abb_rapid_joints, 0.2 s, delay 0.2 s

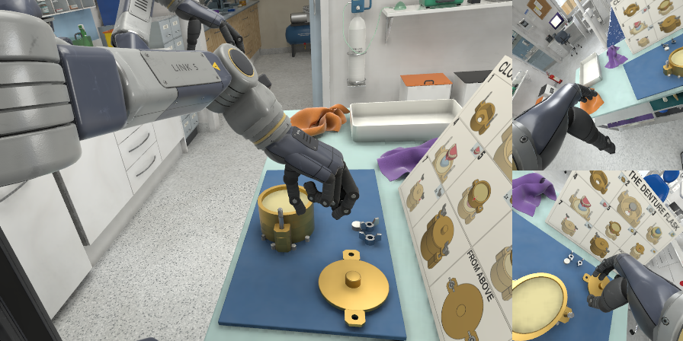R joints 51 100 -101 103 59 -71 86, 534 -247 108, 0 0 -100, 91 -42 0, 38, tips 15 21 125, 24 74 126, 6 75 125, -10 40 66, -21 39 60. L joints -44 82 49 112 -58 -116 -56, 459 181 262, 0 0 -100, -98 17 0, 96, tips 15 12 123, 21 -106 124, 4 -106 125, -13 -107 122, -28 -104 102. Torso joints 580. Base. Camera 365 -688 433, 16 87 -47, 97 -24 -11
T_ROB_R: MoveAbsJ [50.6,99.9,-101.0,103.0,59.4,-71.0,86.4], vmax, fine, tool0;
T_ROB_R: g_MoveTo 38.1;
T_ROB_R: Set_thumb [14.8,21.3,124.6];
T_ROB_R: Set_index [23.5,73.9,125.7];
T_ROB_R: Set_middle [6.0,75.0,125.5];
T_ROB_R: Set_ring [-10.0,40.0,66.1];
T_ROB_R: Set_little [-21.2,38.7,59.6];
T_ROB_L: MoveAbsJ [-43.7,82.4,49.4,112.3,-58.1,-115.5,-55.9], vmax, fine, tool0;
T_ROB_L: g_MoveTo 96.0;
T_ROB_L: Set_thumb [15.1,12.0,123.1];
T_ROB_L: Set_index [21.1,-105.7,124.2];
T_ROB_L: Set_middle [4.0,-106.2,125.3];
T_ROB_L: Set_ring [-12.6,-106.9,121.5];
T_ROB_L: Set_little [-28.1,-104.4,102.2];
Set_torso [580.0];
Set_base [0.0,0.0,0.0];

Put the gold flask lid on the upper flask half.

T_ROB_R: MoveAbsJ [57.2,95.0,-106.0,96.8,55.5,-60.6,78.1], vmax, fine, tool0;
T_ROB_R: g_MoveTo 30.9;
T_ROB_R: Set_thumb [14.9,21.5,123.6];
T_ROB_R: Set_index [23.5,69.8,125.7];
T_ROB_R: Set_middle [6.0,72.2,125.5];
T_ROB_R: Set_ring [-10.0,41.0,66.1];
T_ROB_R: Set_little [-21.2,39.7,59.6];
T_ROB_L: MoveAbsJ [-43.7,82.3,49.5,112.4,-58.0,-115.5,-55.9], vmax, fine, tool0;
Set_base [0.1,0.0,0.0];
